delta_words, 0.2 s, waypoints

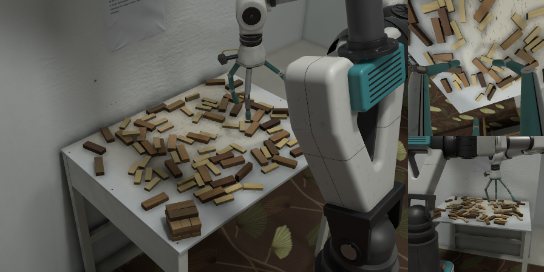R 141 780 1226, 6 100 1, 20 -3 98, 146, tips 0 -49 200, 44 25 200, -119 69 177. Base. Camera 881, 1 59 81, 100 -1 0

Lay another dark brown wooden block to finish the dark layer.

R right 35 down 30 away 92 ccw 21 close 1t500499500i501500500m500500500 B500500500
